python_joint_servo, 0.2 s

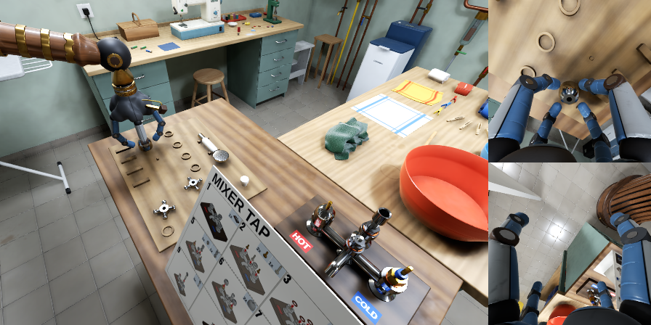R joints -36 104 81 116 73 92 9, 558 -415 323, 0 0 -100, 0 100 0, 195, tips 0 -110 179, 109 0 179, 0 109 179, -109 0 179. L joints 106 90 -107 104 -94 73 -87, 395 735 43, 0 0 -100, 8 -100 0, 57, tips 0 38 178, 39 0 179, 0 -38 179, -39 0 179. Torso joints 347. Base. Camera 439 43 569, 32 62 -71, 91 -41 4
right.servo_j([-0.636, 1.814, 1.405, 2.030, 1.281, 1.608, 0.151])
right.gripper.move(0.195)
right.move_thumb(0.000, -0.110, 0.179)
right.move_index(0.109, 0.000, 0.179)
right.move_middle(0.000, 0.109, 0.179)
right.move_ring(-0.109, 0.000, 0.179)
left.servo_j([1.842, 1.568, -1.873, 1.808, -1.646, 1.277, -1.515])
left.gripper.move(0.057)
left.move_thumb(0.000, 0.038, 0.178)
left.move_index(0.039, 0.000, 0.179)
left.move_middle(0.000, -0.038, 0.179)
left.move_ring(-0.039, 0.000, 0.179)
torso.move(0.347)
base.move(0.000, 0.000, 0.000)

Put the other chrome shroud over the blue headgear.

left.servo_j([1.842, 1.556, -1.886, 1.804, -1.663, 1.264, -1.513])
left.move_middle(0.000, -0.039, 0.179)
